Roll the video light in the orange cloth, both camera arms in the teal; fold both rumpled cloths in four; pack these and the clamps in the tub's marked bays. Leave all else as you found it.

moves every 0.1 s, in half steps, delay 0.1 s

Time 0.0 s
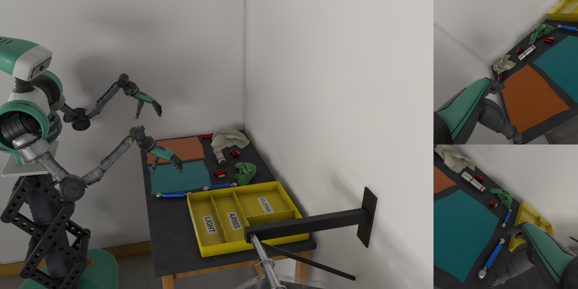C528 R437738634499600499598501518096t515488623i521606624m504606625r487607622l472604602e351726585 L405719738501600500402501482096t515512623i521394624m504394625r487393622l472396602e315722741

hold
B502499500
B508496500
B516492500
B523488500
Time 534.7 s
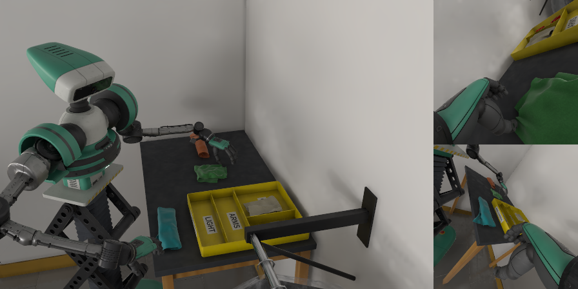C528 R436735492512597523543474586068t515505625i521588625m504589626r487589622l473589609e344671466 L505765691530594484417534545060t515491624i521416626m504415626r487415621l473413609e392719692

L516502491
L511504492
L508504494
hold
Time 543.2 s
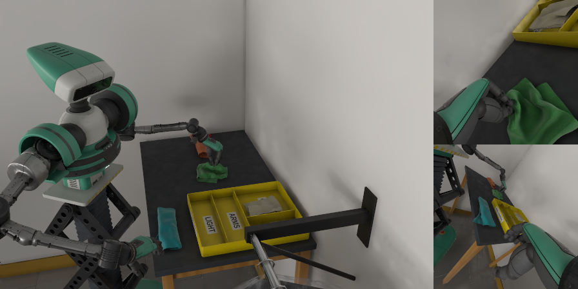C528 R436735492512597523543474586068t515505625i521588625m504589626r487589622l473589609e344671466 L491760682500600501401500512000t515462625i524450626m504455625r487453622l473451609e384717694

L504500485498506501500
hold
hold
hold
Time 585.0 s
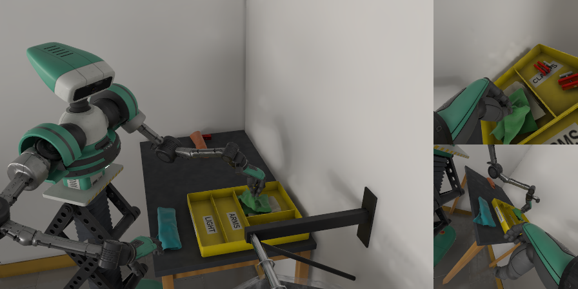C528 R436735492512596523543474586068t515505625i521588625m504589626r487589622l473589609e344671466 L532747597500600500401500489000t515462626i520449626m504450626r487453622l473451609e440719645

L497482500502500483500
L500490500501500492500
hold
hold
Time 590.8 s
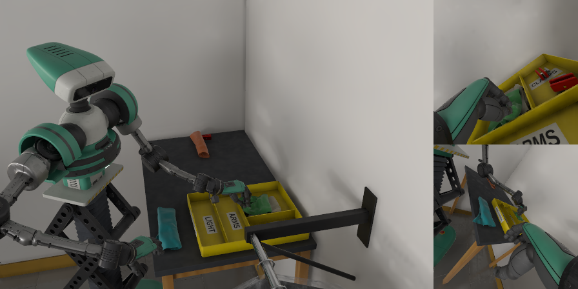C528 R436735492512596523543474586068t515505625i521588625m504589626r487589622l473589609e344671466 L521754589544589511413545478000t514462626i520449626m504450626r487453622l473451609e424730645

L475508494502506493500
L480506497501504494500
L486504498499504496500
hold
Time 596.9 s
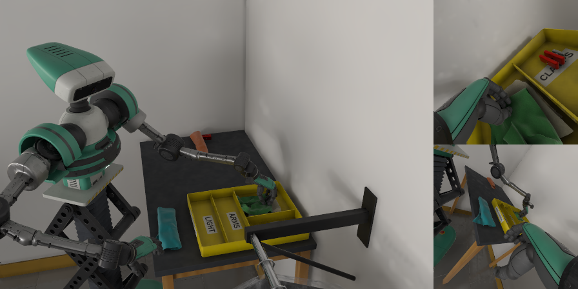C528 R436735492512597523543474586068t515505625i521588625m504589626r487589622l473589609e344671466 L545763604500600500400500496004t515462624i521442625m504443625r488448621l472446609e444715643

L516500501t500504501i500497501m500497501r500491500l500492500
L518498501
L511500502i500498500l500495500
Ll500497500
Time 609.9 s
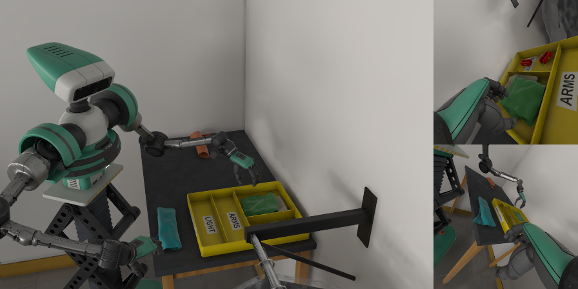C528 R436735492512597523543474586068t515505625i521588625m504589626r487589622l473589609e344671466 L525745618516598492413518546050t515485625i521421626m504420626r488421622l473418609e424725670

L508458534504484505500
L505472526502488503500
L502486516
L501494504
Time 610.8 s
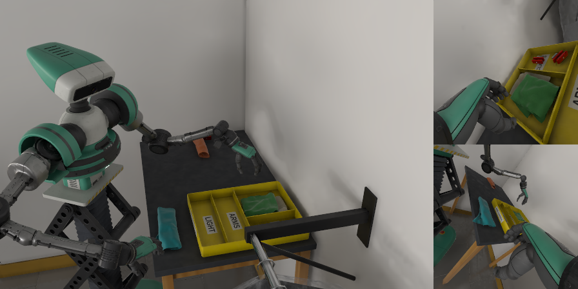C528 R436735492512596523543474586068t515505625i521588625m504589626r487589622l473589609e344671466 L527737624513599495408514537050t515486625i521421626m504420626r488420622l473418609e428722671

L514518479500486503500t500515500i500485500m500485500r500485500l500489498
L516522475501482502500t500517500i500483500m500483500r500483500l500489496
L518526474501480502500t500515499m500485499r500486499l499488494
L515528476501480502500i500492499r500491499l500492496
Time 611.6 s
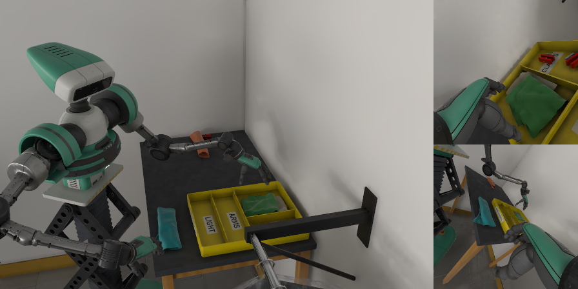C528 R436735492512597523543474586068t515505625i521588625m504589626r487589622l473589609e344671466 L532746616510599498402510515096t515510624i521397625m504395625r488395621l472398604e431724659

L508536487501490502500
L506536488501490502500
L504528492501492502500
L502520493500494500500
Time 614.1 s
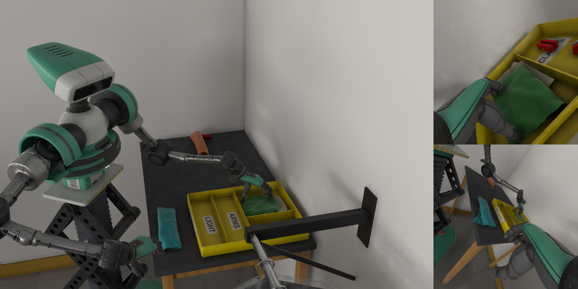C528 R436735492512596523543474586068t515505625i521588625m504589626r487589622l473589609e344671466 L534765612509600499401509504096t515511623i521397625m504395625r488395621l472397603e430726652

L508502504
L509502506
L510502507
L512502506
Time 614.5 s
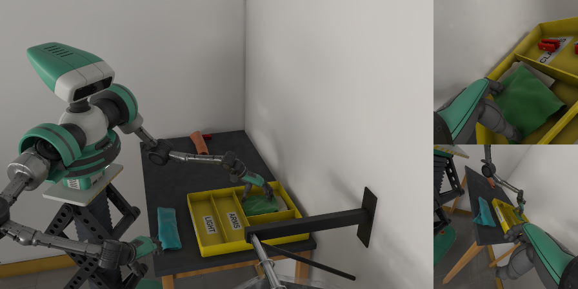C528 R435735492512596523543474586068t515505625i521588625m504589626r487589622l473589609e344671466 L535765613509600499401509504096t515511623i521397625m504395625r488395621l472397603e431726652

L512500506t501499500
L512500506
L512502506
L512502506
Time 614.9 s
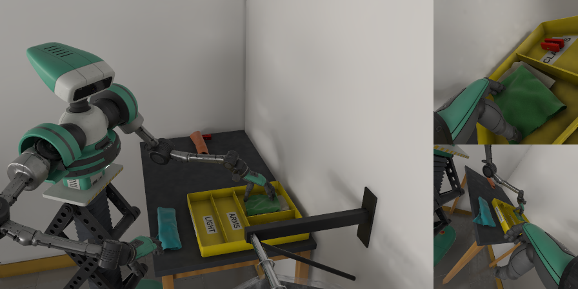C528 R435735492512596523543474586068t515505625i521588625m504589626r487589622l473589609e344671466 L537765614509600499400509504096t515511623i521397625m504395625r488395621l472397603e432725652

L509500506
L509500506t500498501
L507502502500500500500
Lt500498500
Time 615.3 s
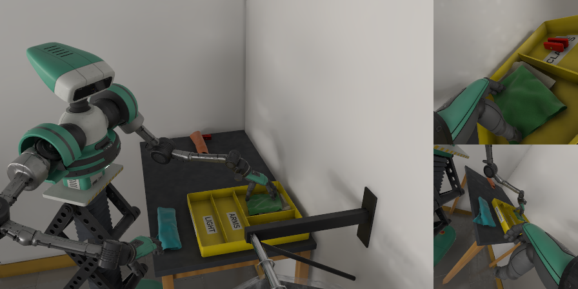C528 R435735492512596523543474586068t515505625i521588625m504589626r487589622l473589609e344671466 L540766615509600499400509504096t516511623i521397625m504395625r488395621l472397603e434724651

L500502500
Lt500498500
hold
Lt500497501
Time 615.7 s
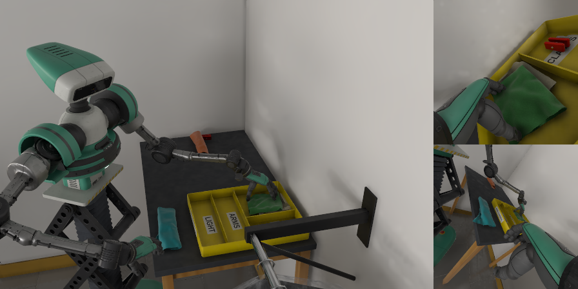C528 R435735492512596523543474586068t515505625i521588625m504589626r487589622l473589609e344671466 L540766615509600499400509504096t515510623i521397625m504396625r488395621l472397603e434723651

L500500500499500496500t500496501
L498498501500500493500
L498500501
L501502502500500497500t500498500
L506504501
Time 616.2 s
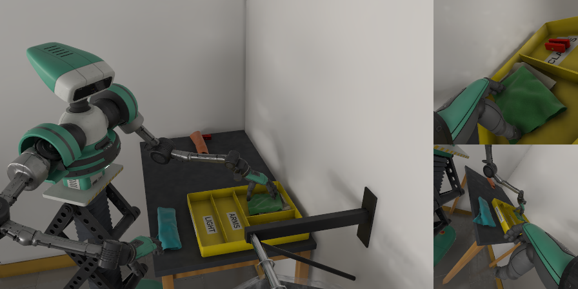C528 R435735492512596523543474586068t515505625i521588625m504589626r487589622l473589609e344671466 L540765615512599499401512504096t515508624i521397625m504396625r488395621l472397603e433724652

L507502502
L510502503
L511502504
L511500504
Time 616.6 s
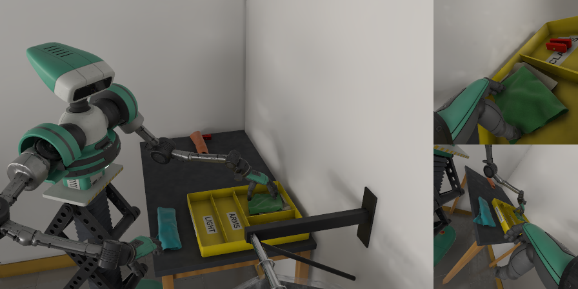C528 R435735492512596523543474586068t515505625i521588625m504589626r487589622l473589609e344671466 L541765616512599499401512504096t515507623i521397625m504396625r488395621l472397603e434724652

L511500504
L511500504
L512500503
L511500504
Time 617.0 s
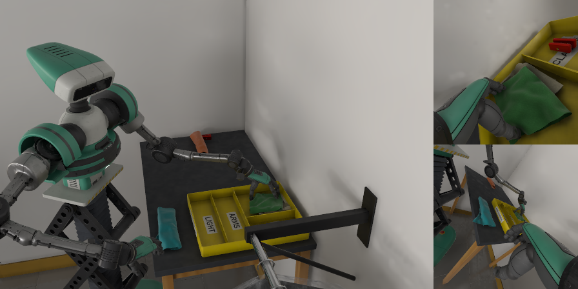C528 R435735492512596523543474586068t515505625i521588625m504589626r487589622l473589609e344671466 L543765616512599499401512504095t515507624i521397625m504396625r488395621l472397603e435723651

L508500504
L504502502
hold
hold
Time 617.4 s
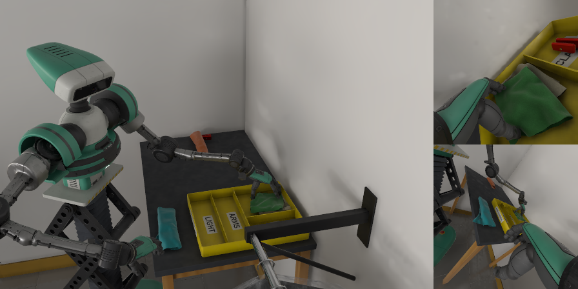C528 R435735492512596523543474586068t515505625i521588625m504589626r487589622l473589609e344671466 L545765617512599499401512504095t515507624i521397625m504396625r488395621l472397603e436722651

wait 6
L500484500t500496502i499500500m500502500r500503500l500501501
L498468501i500503500m500505500r500506500l500504502
L497448502500502497500t500497501r500506500
L491440504500504497500i500504500m500505500r500505500l500502501
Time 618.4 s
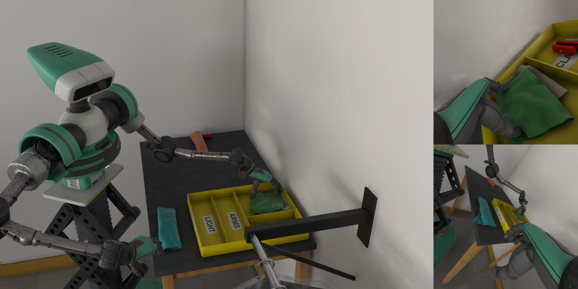C528 R436735492512596523543474586068t515505625i521588625m504589626r487589622l473589609e344671466 L545762617512599499401512504091t515504625i521399626m504398625r488398621l472399604e437722651

L486434511499504496500i500501500m500501500r500504500l500503501
L482438516499504498500t500494501i500504501m500502500r500504500l500504502
L477442520499504498500t500502500i500499500m500501500r500501500l500499500
L472448523500504500500t500497500i500502500m500502500r500499500l500499500
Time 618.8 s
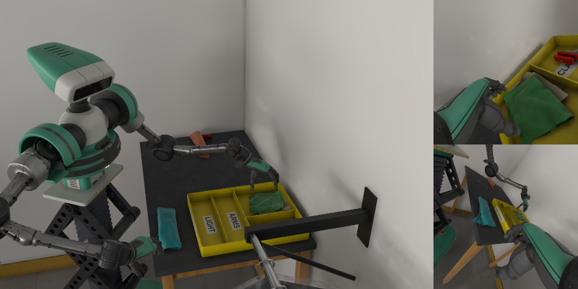C528 R436735492512596523543474586068t515505625i521588625m504589626r487589622l473589609e344671466 L543752618514599499401514506086t515503625i521402626m504401625r488404621l472403606e435722655

L464454529500504500500t500492500i500505500m500503500
L464456535500504500500t500487501i500507501m500504500
L467468530t500505499i500499500m499500500
L477478522498502501500i500496499m500499500
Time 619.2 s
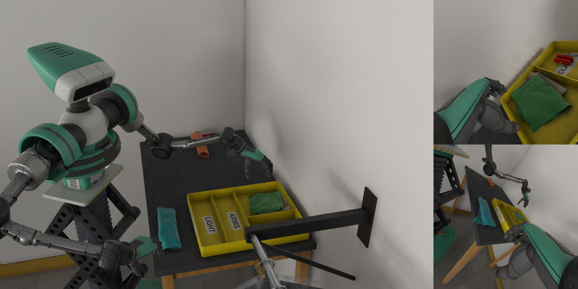C528 R436735492512596523543474586068t515505625i521588625m504589626r487589622l473589609e344671466 L536740624515599499402515510072t515494626i521408626m504405625r488404621l472402606e432723662

L487490512501502502500
Lt500503499
hold
hold
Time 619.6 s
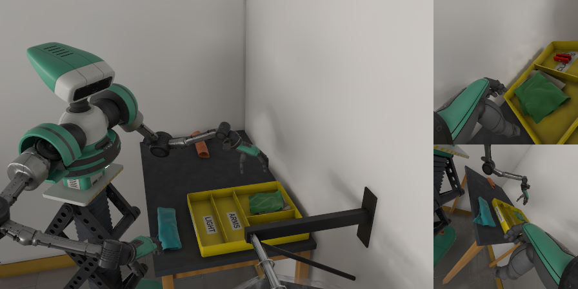C528 R436735492512596523543474586068t515505625i521588625m504589626r487589622l473589609e344671466 L532737627515599499402515511083t515503625i521404625m504404625r488404621l472402606e430723665

hold
L488496521498498501500t500499500i500501500r500503500l500503501
L475494546498496501500t500494501i500503501m500502500
L460492573500494500500t500498500i500503500l500501500
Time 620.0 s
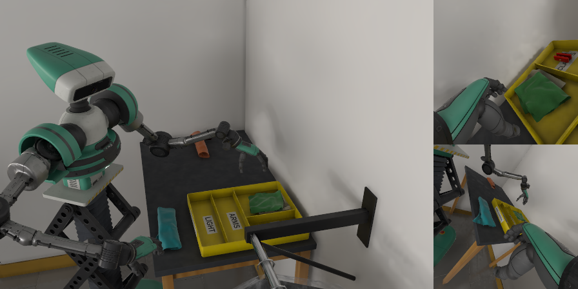C528 R436735492512596523543474586068t515505625i521588625m504589626r487589622l473589609e344671466 L531737630514599498402514510082t515502624i521404625m504404625r488405621l472405607e429723666

L452492586500494500500t500497500i500502500m500501500l500501500
L448492591500492500500t500493500i500504500m500502500
L448494591500492500500t500499500i500501500m500501500
L448496591500492500500t500495500i500503500m500503500
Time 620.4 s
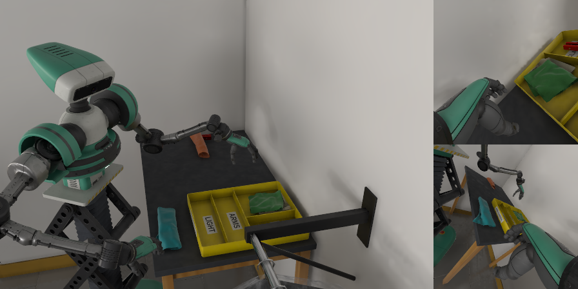C528 R435735492512596523543474586068t515505625i521588625m504589626r487589622l473589609e344671466 L522736647515599499401515505073t515495625i521409626m504406625r488407621l472406607e419724676

L450496593500492503500t500504500i500499500m500501500l500501501
L450496593500492503500
L448498591501494502500l501502501
L448500591500494500500l500499500
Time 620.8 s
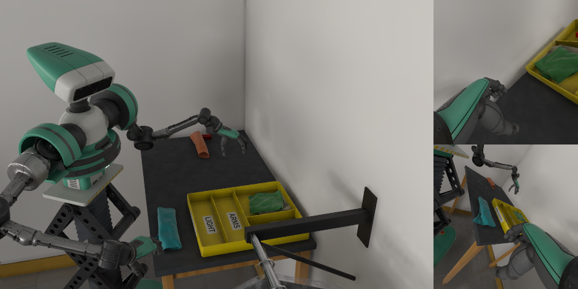C528 R436735492512596523543474586068t515505625i521588625m504589626r487589622l473589609e344671466 L511735666514599499401514500075t515498625i521408626m504408625r488407621l472407608e407724684

L448500591500492500500
L447502592501492502500
L447502592501492502500
L447504592
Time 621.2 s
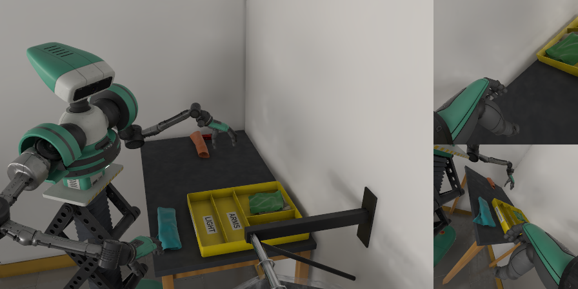C528 R436735492512596523543474586068t515505625i521588625m504589626r487589622l473589609e344671466 L501735685514599500401514495076t515499625i521408626m504408625r488407621l473406608e394723687

L447506592500494500500
L447508592500492500500
L447508592500492500500
L448508591500492503500
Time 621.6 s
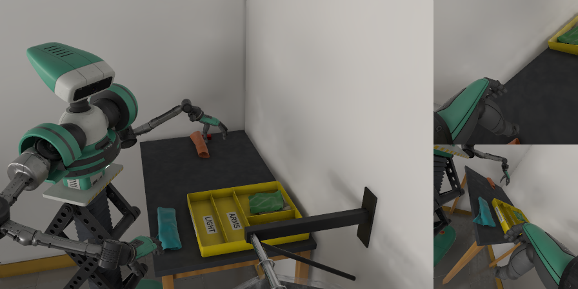C528 R436735492512596523543474586068t515505625i521588625m504589626r487589622l473589609e344671466 L490736704515599501402515490076t515499625i521408626m504408625r488407621l473406608e384722688

L450510590501492502500
L453512590500492500500
L453514590500494500500
L456520588500494500500
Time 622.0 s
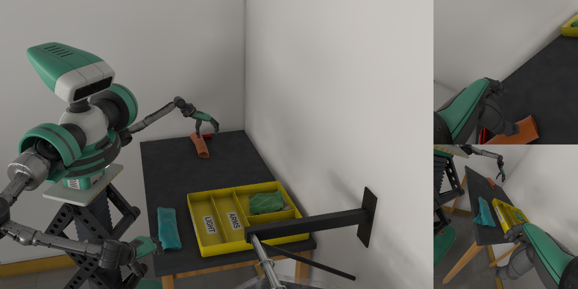C528 R436735492512596523543474586068t515505625i521588625m504589626r487589622l473589609e344671466 L481738722514599501402514485076t515499625i521408626m504408625r488407621l473406608e378721688

L458528584500494500500
L462536576
L469542568501496502500
L476540555
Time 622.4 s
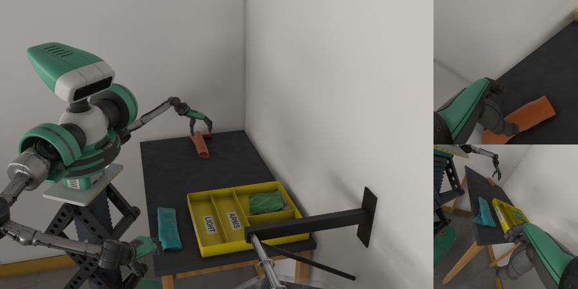C528 R435735492512596523543474586068t515505625i521588625m504589626r487589622l473589609e344671466 L472744739514599501403514482076t515499625i521408626m504408625r488407621l473406608e376720689

L483532540
L488518521502498499500
hold
hold
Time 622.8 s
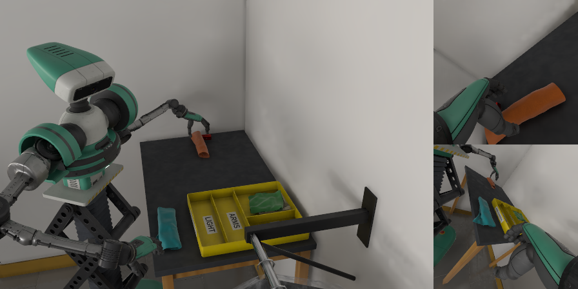C528 R436735492512597523543474586068t515505625i521588625m504589626r487589622l473589609e344671466 L469750746514599502403514480076t515499625i521408626m504408625r488407621l473406608e376719690

hold
hold
L503510500
L504520499
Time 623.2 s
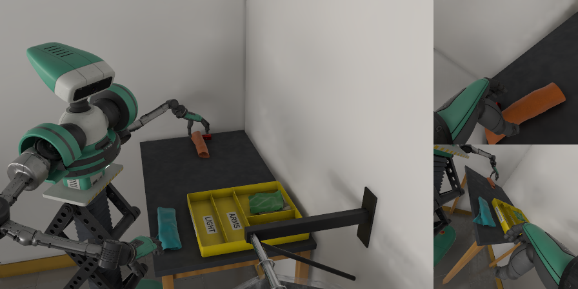C528 R436735492512597523543474586068t515505625i521588625m504589626r487589622l473589609e344671466 L469750746514599503403514480076t515499625i521408626m504408625r488407621l473406608e376719690

L508532497
L508538497501500502500
L505542496
L503540498
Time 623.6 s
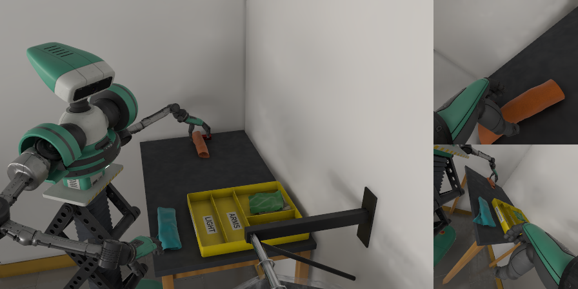C528 R436735492512597523543474586068t515505625i521588625m504589626r487589622l473589609e344671466 L471757746513599503403514480076t515499625i521408626m504408625r488407621l473406608e377721689

L502534499
L502522499
L499512498
hold
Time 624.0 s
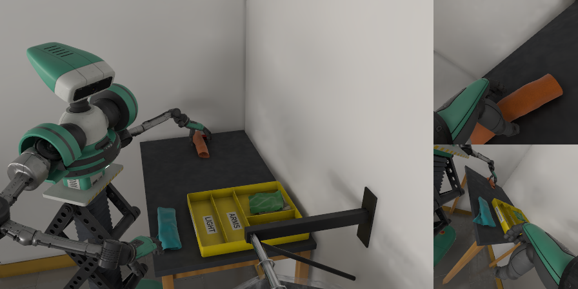C528 R436735492512597523543474586068t515505625i521588625m504589626r487589622l473589609e344671466 L471763745513599503403514480076t515499625i521408626m504408625r488407621l473406608e378722687

L500500500
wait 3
Lt500499500i500501500m500503500r500504500l500503501
Lt500497500i500504500m500505500r500506500l500505502
Lm500505500r500506500l500505501
Lt500497500i500504500m500505500r500506500l500504500
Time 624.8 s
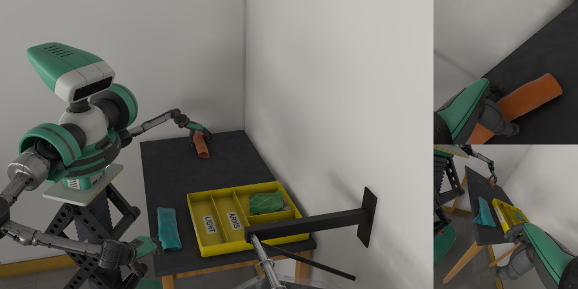C528 R436735492512597523543474586068t515505625i521588625m504589626r487589622l473589609e344671466 L471763745513599503403514480073t515498625i521409626m504411625r488410621l473410609e378722687

Lt500497500i500504500m500505500r500505500l500503500
Li500504500m500505500r500505500l499504500
Lt500497500i500504500m500505500r500505500l499504500
Lt500497500i500504500m500505500r500505500l500504500
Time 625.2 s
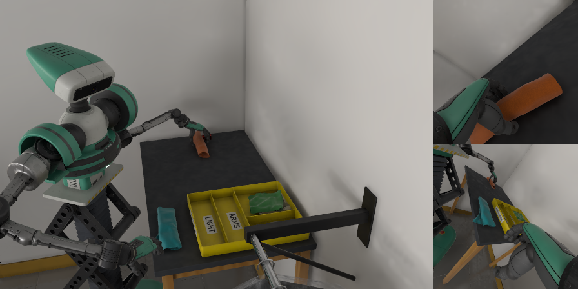C528 R436735492512597523543474586068t515505625i521588625m504589626r487589622l473589609e344671466 L471763745513599503403514480064t515495625i521414626m504416625r488416621l473415609e378722687

Lt500497500i500504500m500505500r499505500l500504500
Lt500497500i500505500m500505500r499505500l500504500
Lt500497500i500505500m500505500r500504500l500504500
Lt500496500i500505500m500505500r500505500l500504500
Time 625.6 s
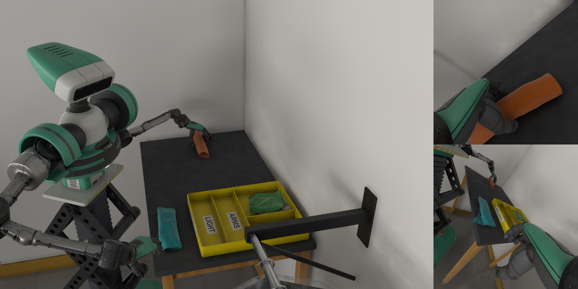C528 R436735492512597523543474586068t515505625i521588625m504589626r487589622l473589609e344671466 L471763745513599503403514480054t515491625i521420626m504423625r487423621l472421609e378722687

Lt500496500i500506500m500505500r500505500l500504500
Lt500495500i500506500m500505500r500504500l500504500
Lt500495500i500506500m500506500r500505500l500504500
Lt500495500i500506500m500506500l500505500
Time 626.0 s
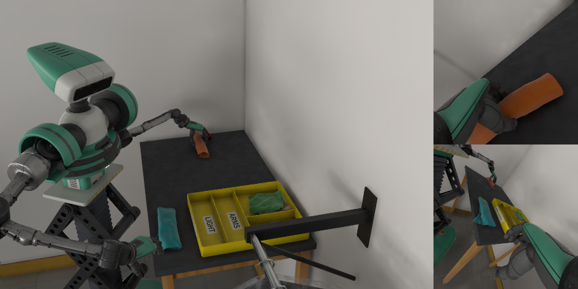C528 R436735492512597523543474586068t515505625i521588625m504589626r487589622l473589609e344671466 L471763745513599503403514480045t515488625i521427626m504428626r487428621l472426609e378722687

Lt499498499i500507499m500507499r500505500l500505500
Li500508499m500507499r500505500l500505500
Li500508499m500507499r500505500l500505500
Lt500496500m500507499r500505500l500505500
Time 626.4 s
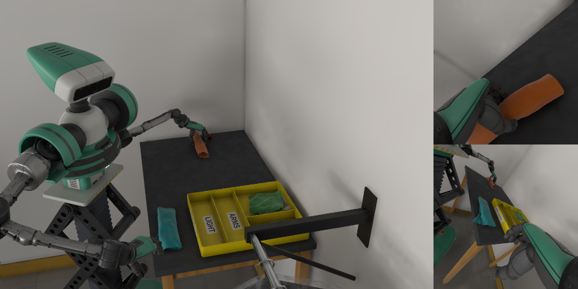C528 R436735492512597523543474586068t515505625i521588625m504589626r487589622l473589609e344671466 L471763745513599503403514480044t515491624i521431626m504432626r487432622l472432609e378722687

Lt500496500i500507499m500507499r500506500l500506500
Lm500507499r501506500l500506500
Lt499495500i500507500m500507499r501507499l500506500
Lm500507499r500507499l500506500
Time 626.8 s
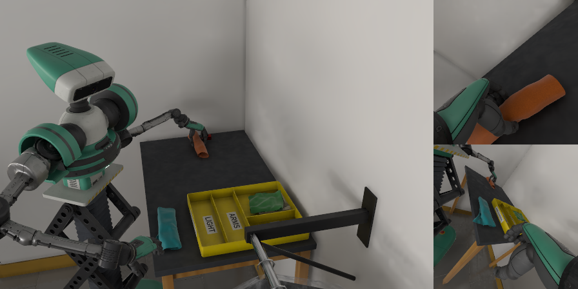C528 R436735492512596523543474586068t515505625i521588625m504589626r487589622l473589609e344671466 L471763745513599503403514480043t516494624i521435626m504436626r487437622l472439609e378722687

Lt499494500i500508499m500508499r500507499l500506500
Li500510499m500505499r500507499l500506500
Lt499491500i500506498m500504498r501503499l500501500
Lt499483500i499509497m501505497r501504498
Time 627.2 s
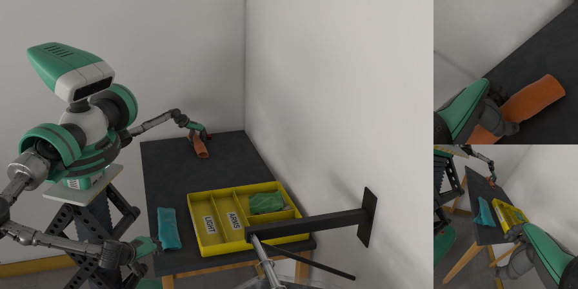C528 R436735492512596523543474586068t515505625i521588625m504589626r487589622l473589609e344671466 L471763745513599503403514480043t517497624i521438627m503440627r487441623l472447610e378722687

Lt499475498i499513495m501507496r501505498
Lt500472498i499514495m501508497r501504498
hold
hold
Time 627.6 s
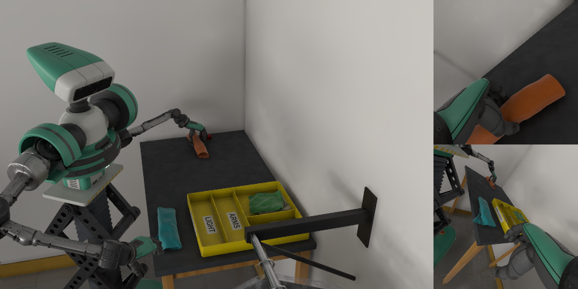C528 R436735492512596523543474586068t515505625i521588625m504589626r487589622l473589609e344671466 L471763745513599503403514480042t517496624i521438627m504440626r487441622l472446610e378722687

Li499515495r500503499
hold
L500496500
L498492501
L498484501
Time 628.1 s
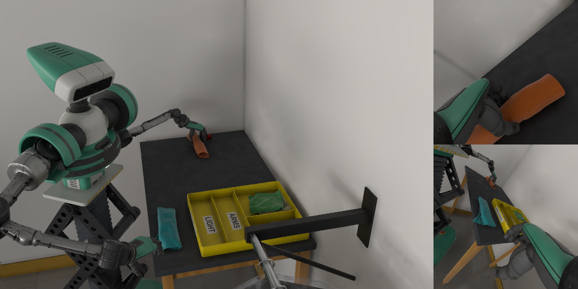C528 R436735492512597523543474586068t515505625i521588625m504589626r487589622l473589609e344671466 L471763745513599503403513480042t517496624i521438627m504440627r487441622l472446610e378722687

L497478500t499472497
L496474498m500509496l500501500
L496472498
L497472500i499516495
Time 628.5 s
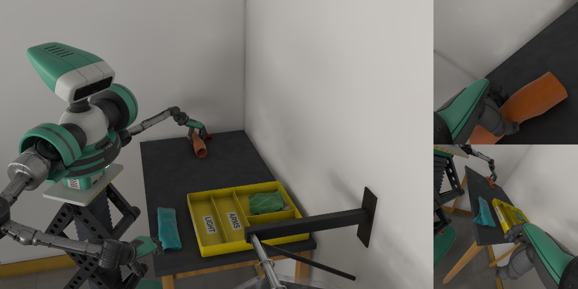C528 R436735492512597523543474586068t515505625i521588625m504589626r487589622l473589609e344671466 L470759745513599503403514480042t517496624i521438627m504439627r487442622l472447610e377721687

L497474500r500502499
L496480498t500472497
L497484500i499517494m501511496l500501500
L497490500
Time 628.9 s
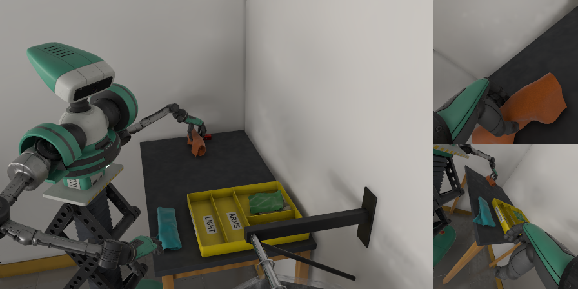C528 R436735492512597523543474586068t515505625i521588625m504589626r487589622l473589609e344671466 L470755745513599503403514480042t517495624i521437627m504439627r487444621l472447610e376721688

Lt500472497
Lt500477498i499516495m500508497l500501500
Lt499483500i499513497m500507498r500499501
Lt499485500i499512497m500506498
